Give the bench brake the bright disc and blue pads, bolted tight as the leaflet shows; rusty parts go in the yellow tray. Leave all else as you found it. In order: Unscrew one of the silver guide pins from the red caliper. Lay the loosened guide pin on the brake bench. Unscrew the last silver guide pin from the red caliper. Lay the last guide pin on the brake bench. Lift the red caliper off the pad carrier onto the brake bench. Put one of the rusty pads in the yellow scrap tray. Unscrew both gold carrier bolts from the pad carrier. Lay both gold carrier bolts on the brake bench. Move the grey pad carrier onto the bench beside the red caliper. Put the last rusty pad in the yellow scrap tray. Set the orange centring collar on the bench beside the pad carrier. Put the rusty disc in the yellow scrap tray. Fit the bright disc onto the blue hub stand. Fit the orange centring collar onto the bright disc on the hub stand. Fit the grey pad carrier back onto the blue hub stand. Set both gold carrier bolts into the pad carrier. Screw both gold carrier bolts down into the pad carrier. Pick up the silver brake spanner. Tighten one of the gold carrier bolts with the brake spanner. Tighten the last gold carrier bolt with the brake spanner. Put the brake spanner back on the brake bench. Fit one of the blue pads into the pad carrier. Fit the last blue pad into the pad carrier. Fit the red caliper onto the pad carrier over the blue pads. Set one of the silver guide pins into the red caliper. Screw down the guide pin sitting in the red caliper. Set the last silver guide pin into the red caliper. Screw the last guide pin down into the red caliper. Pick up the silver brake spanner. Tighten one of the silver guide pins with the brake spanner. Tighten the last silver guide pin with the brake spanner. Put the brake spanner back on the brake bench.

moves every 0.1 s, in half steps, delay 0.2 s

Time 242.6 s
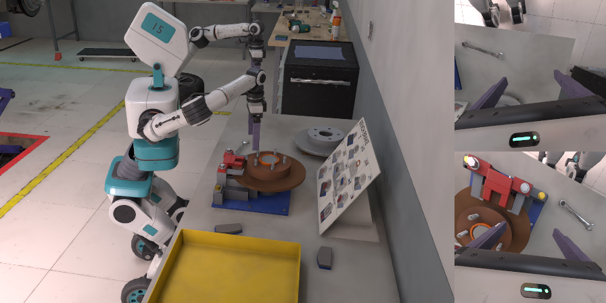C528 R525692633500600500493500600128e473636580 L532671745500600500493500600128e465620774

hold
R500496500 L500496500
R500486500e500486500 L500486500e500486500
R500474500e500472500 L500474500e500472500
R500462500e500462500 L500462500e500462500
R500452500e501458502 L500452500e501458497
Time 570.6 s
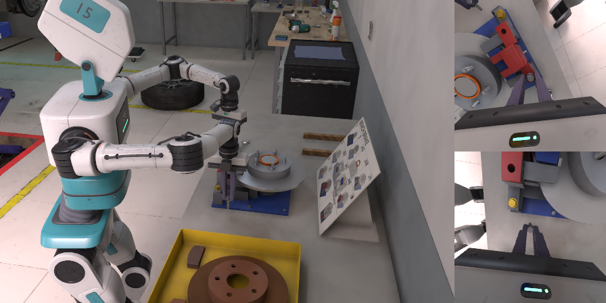C528 R499712563500600500598500479015e471631494 L500696624500600500410500543026e446629676

L500500500500384500500
L500498500500384500500
L498500501500384500500
L500500500500384500500
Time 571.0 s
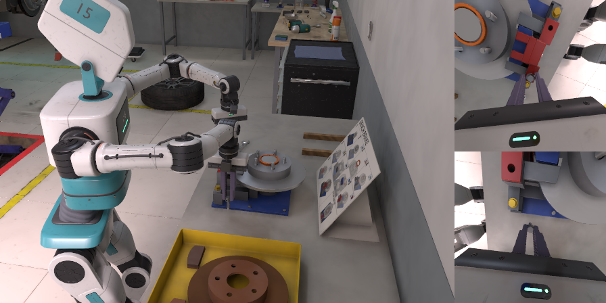C528 R499712563500600500598500479015e471631494 L500696624500600500409500459026e446627675

L500500500500384500500
L500498500500384500500e499488498
L500498500500384500500
L500500500502384499500
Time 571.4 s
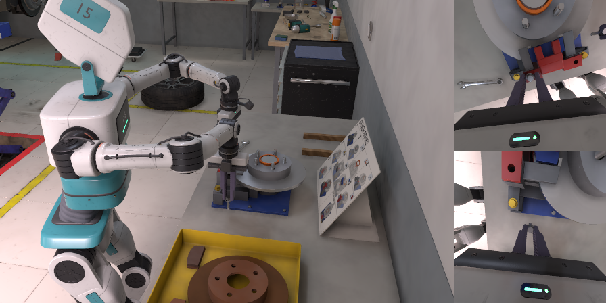C528 R499712563500600500598500479015e471631494 L500696624500600500473500404026e445627675

L500500500502384499500
L500500500500386500500
L500500500500386500500e499490498
L500500500500384500500
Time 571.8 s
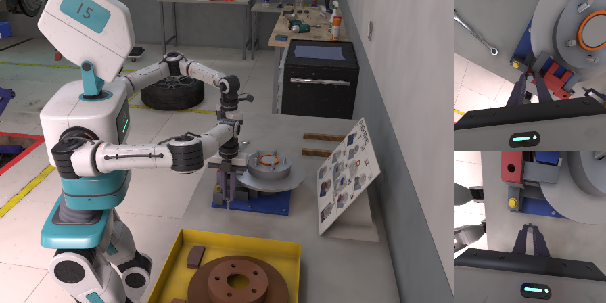C528 R499712563500600500598500479015e471631494 L500696624500600500548500412026e445625675

L500500500500384500500
L500500500500388500474
L500500500500422500500
L500500500500468500500
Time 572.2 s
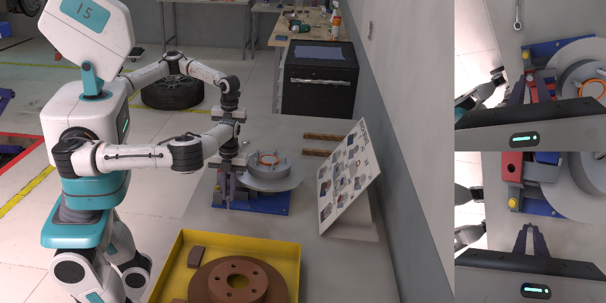C528 R499712563500600500598500479015e471631494 L500696624500600500599500490026e445623675

hold
hold
hold
L500500500500504500500
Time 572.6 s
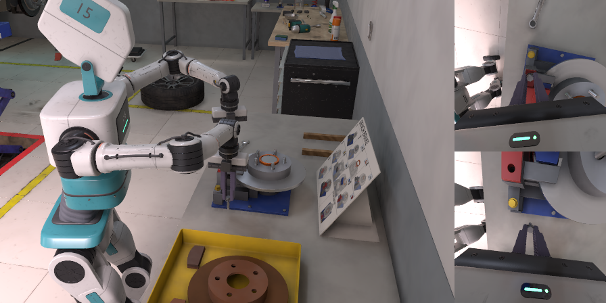C528 R499712563500600500598500479015e471631494 L500696624500600500599500514017e445623675

L500500500500540500500e498496501
L500500500500586500500
L500500500500610500500
L500500500500614500500
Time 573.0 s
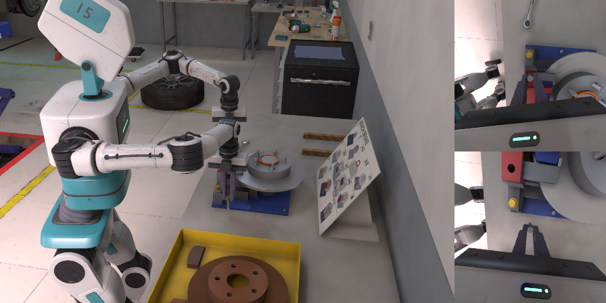C528 R499712563500600500598500479015e471631494 L500696624500600500600500502016e445623675

L500500500500616500500
L500500500500616500500e500502500
L500500500500616500500
L500500500500616500500
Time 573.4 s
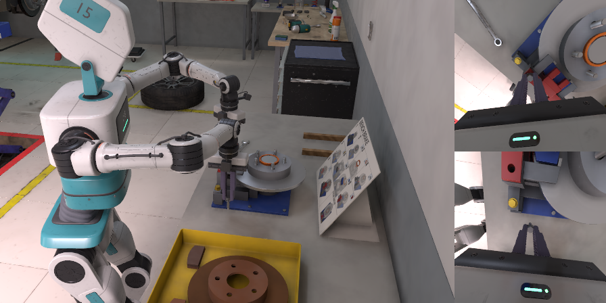C528 R499712563500600500598500479015e471631494 L500696624500600500559500420016e445625675

L502500499500616500500
L502500499500616500500
L502500499500616500500e502502499
L502500499500616500500
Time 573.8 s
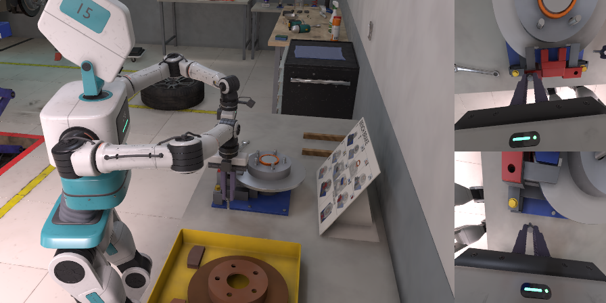C528 R499712563500600500598500479015e471631494 L500696624500600500477500403016e445626675

L502500499500616500500
L502500499500616500500
L502500499500616500500
L502500499500616500500e500502500
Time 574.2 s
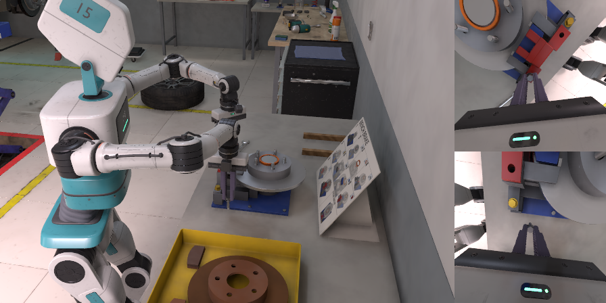C528 R499712563500600500598500479015e471631494 L500696625500600500410500456016e445627676

L502500499500616500500
L502500499500616500500
L500500500500616500500
L500500500500614500500
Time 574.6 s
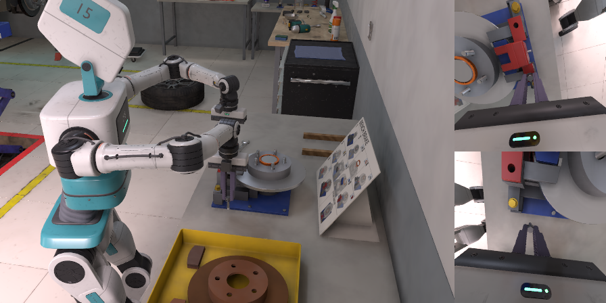C528 R499712563500600500598500479015e471631494 L500696625500600500408500540016e445628676

L500500500500614500500e500500500
L500500500500616500500
L500500500500616500500
L500500500500614500500
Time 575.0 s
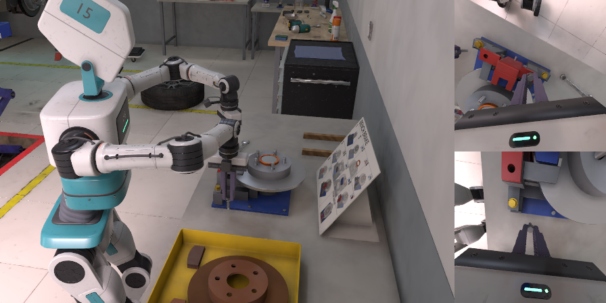C528 R499712563500600500598500479015e471631494 L500696624500600500471500596016e445630676

L500500500500578500500
L500500500500530500500
hold
hold
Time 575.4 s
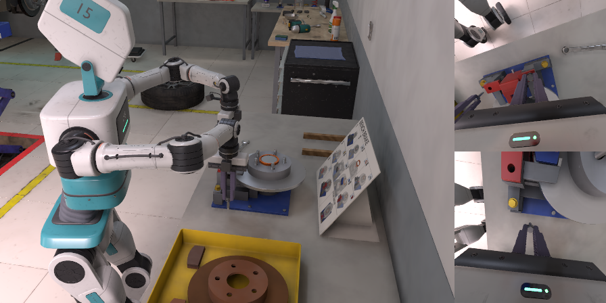C528 R499712563500600500598500479015e471631494 L500696624500600500537500593016e446631676

L500500500500500500510
hold
hold
hold
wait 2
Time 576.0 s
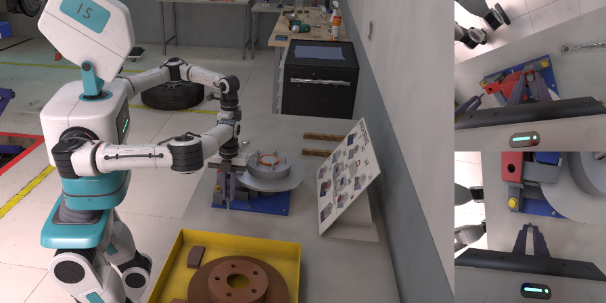C528 R499712563500600500598500479015e471631494 L500696624500600500538500593026e446631676

L500500500500482500500
L500500500500438500500e498492501
L500500500500400500500
L500500500500386500500
L500500500500384500500
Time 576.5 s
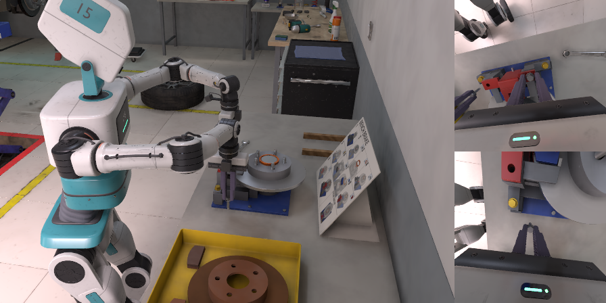C528 R499712563500600500598500479015e471631494 L500697624500600500526500596026e445630676

L500500500500384500500e501490497
L500500500500384500500
L500498500500384500500
L500500500500384500500
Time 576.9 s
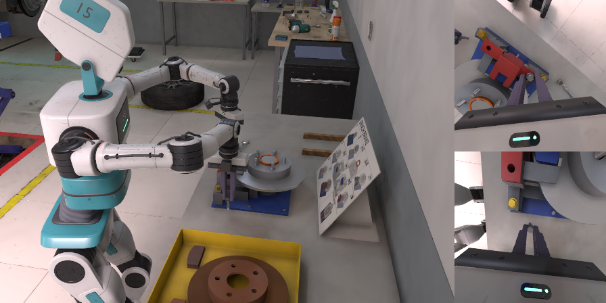C528 R499712563500600500598500479015e471631494 L500697624500600500445500584026e445629676

L500500500500384500500
L500500500500386500500e501490497
L500500500500386500500
L500500500499384498500
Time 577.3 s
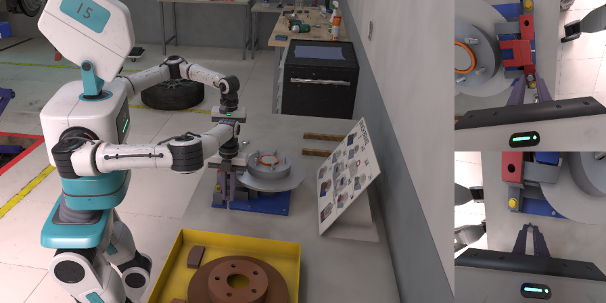C528 R499712563500600500598500479015e471631494 L500697624500600500400500501026e446628676

L500500500499384498500
L500500500500384500500
L500500500500384500500e501490497
L500500500500384500500
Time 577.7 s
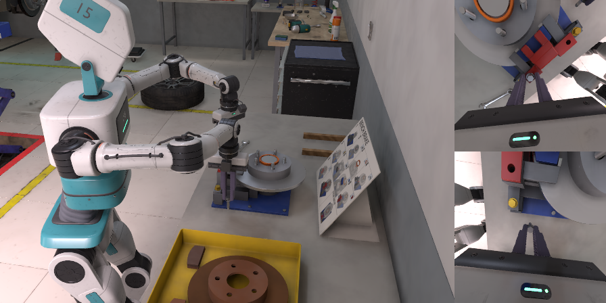C528 R499712563500600500598500479015e471631494 L500697624500600500435500424026e445627676

L500498500500384500500
L500500500500384500500
L500500500500384500500e497488499
L500500500500384500500
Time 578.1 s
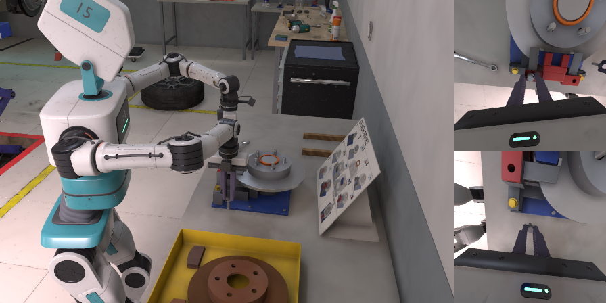C528 R499712563500600500598500479015e471631494 L500696624500600500517500401026e445626675

L500500500500384500500
L500500500500384500500
L500500500500384500500
L500500500500404500474
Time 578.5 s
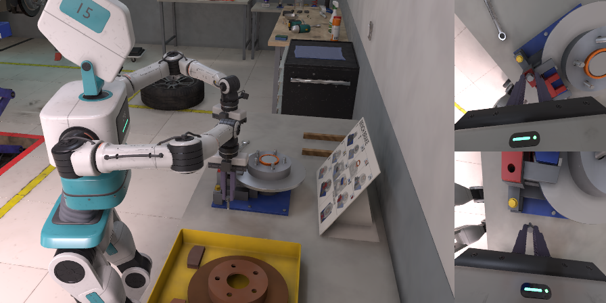C528 R499712563500600500598500479015e471631494 L500696624500600500586500449026e445624675

L500500500500448500500e499490498
L500500500500484500500
hold
hold
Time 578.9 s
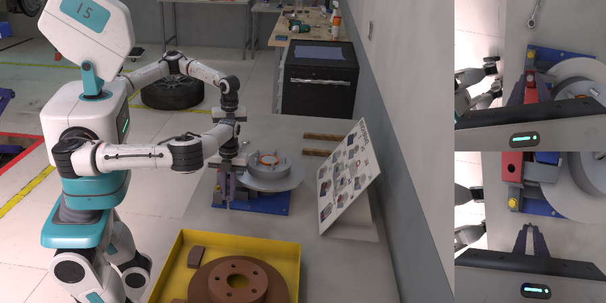C528 R499712563500600500598500479015e471631494 L500697624500600500599500513026e445622675

hold
L500500500500518500500
L500500500500562500500
L500500500500600500500
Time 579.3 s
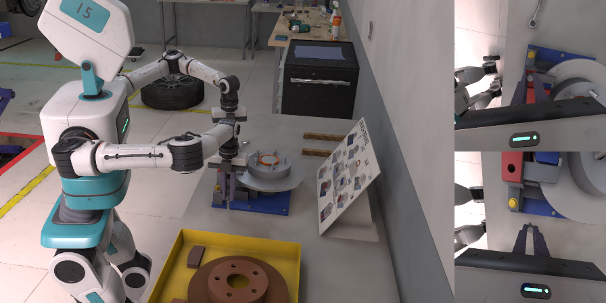C528 R499712563500600500598500479015e471631494 L500696624500600500599500514016e445622675

L500500500500614500500
L500500500500616500500
L500500500500616500500
L500500500500616500500e500502500
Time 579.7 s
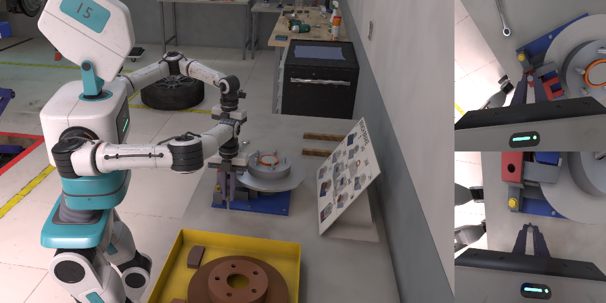C528 R499712563500600500598500479015e471631494 L500696624500600500582500443016e445624675

L500500500500616500500
L500500500500616500500
L500500500500616500500
L500500500500616500500
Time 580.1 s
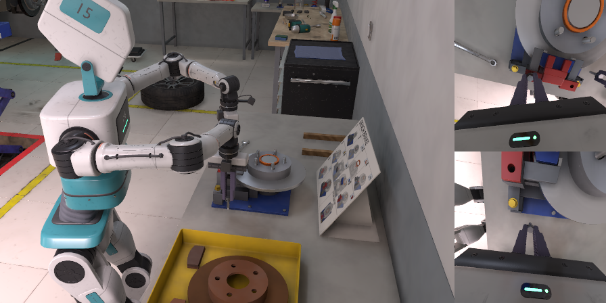C528 R499712563500600500598500479015e471631494 L500697624500600500509500400016e445625675

L500500500500616500500e502502499
L500500500500616500500
L500500500500616500500
L500500500500616500500
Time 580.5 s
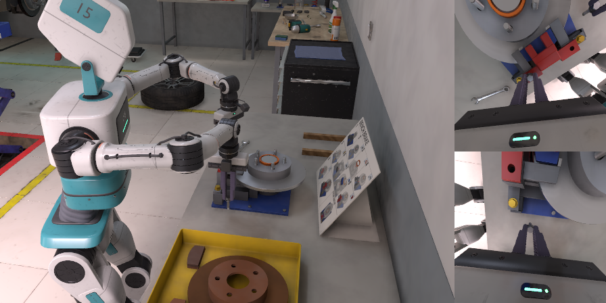C528 R499712563500600500598500479015e471631494 L500697624500600500430500429016e445627676

L500500500500616500500
L500500500500616500500e500500500
L500500500500616500500
L500500500500616500500
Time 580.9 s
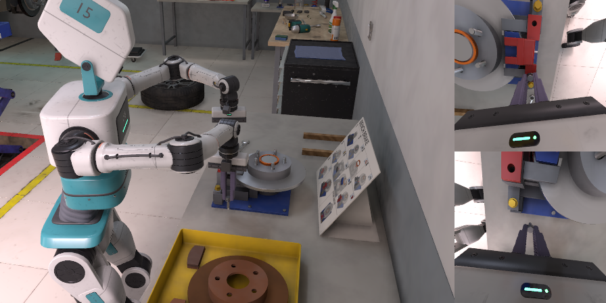C528 R499712563500600500598500479015e471631494 L500697624500600500400500508016e445629676

L500500500500616500500
L500500500500616500500
L500500500500614500500e500500500
L500500500500614500500
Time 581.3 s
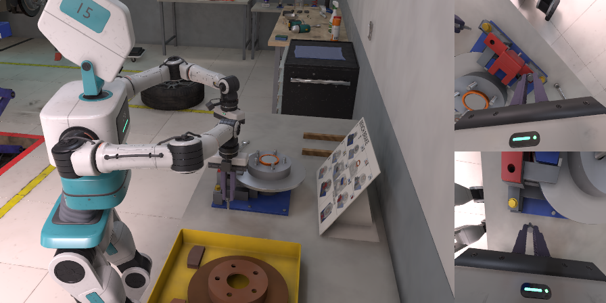C528 R499712563500600500598500479015e471631494 L500697624500600500443500582016e445630676

L500500500500616500500
L500500500500598500500
L500500500500554500500
hold
